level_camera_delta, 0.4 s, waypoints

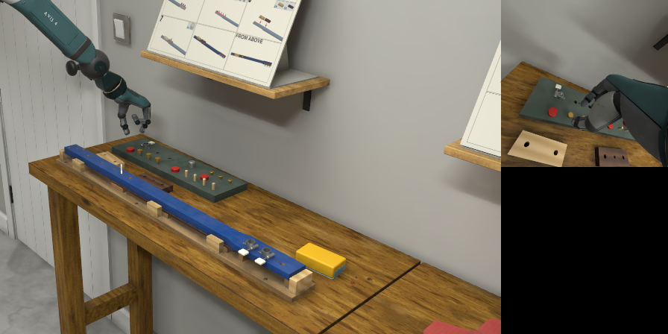R -295 574 1572, -6 99 12, 88 0 47, 15, tips 15 25 125, 15 68 125, 6 43 74. Base. Camera 1547, 2 39 92, 100 -5 0

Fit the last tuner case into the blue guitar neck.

R501500499500500500499i499500500m500500500 B463500500
